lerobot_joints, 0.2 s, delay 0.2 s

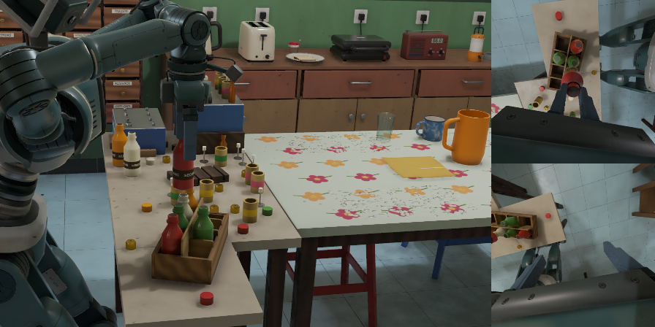R joints 10 118 16 114 -53 100 -151, 306 -371 429, 0 0 -100, 0 -100 0, 110. L joints 119 22 -100 109 -60 78 -25, 349 9 327, -5 -10 -99, -95 32 1, 23. Torso joints 405. Base. Camera 157 -1558 838, 20 91 -35, 98 -20 5
{"right_j1.pos": 10.2, "right_j2.pos": 118.1, "right_j3.pos": 15.8, "right_j4.pos": 114.5, "right_j5.pos": -53.2, "right_j6.pos": 100.3, "right_j7.pos": -150.7, "right_grip.pos": 100, "left_j1.pos": 119.2, "left_j2.pos": 21.6, "left_j3.pos": -99.5, "left_j4.pos": 109.4, "left_j5.pos": -60.3, "left_j6.pos": 77.6, "left_j7.pos": -25.5, "left_grip.pos": 21, "t1.pos": 404.5, "forward.pos": 0.0, "left.pos": 0.0, "turn_left.pos": 0.0}

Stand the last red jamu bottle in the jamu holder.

{"right_j1.pos": 10.2, "right_j2.pos": 118.1, "right_j3.pos": 15.8, "right_j4.pos": 114.4, "right_j5.pos": -53.1, "right_j6.pos": 100.3, "right_j7.pos": -150.7, "right_grip.pos": 100, "left_j1.pos": 115.4, "left_j2.pos": 5.5, "left_j3.pos": -99.9, "left_j4.pos": 93.2, "left_j5.pos": -61.5, "left_j6.pos": 76.2, "left_j7.pos": -25.6, "left_grip.pos": 0, "t1.pos": 404.4, "forward.pos": -0.1, "left.pos": 0.0, "turn_left.pos": 0.0}
